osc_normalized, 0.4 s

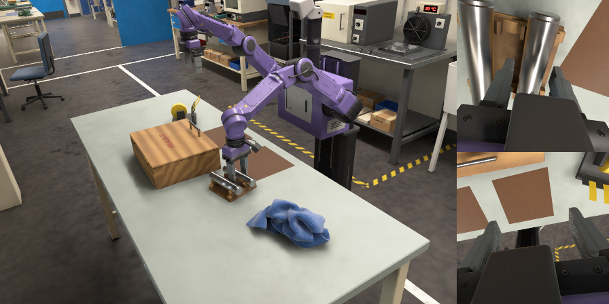R 554 -171 1214, 0 0 -100, 0 -100 0, 94. L 600 261 927, 0 0 -100, -97 -23 0, 50. Base. Camera 1118 1264 1644, -38 -79 -48, -88 47 -8

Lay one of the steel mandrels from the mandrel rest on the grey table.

[0.000, 0.000, 0.000, 0.000, 0.000, 0.000, -1.00, 0.001, 0.002, -0.010, 0.000, 0.000, 0.000, -0.07, 0.000, 0.000, 0.000]
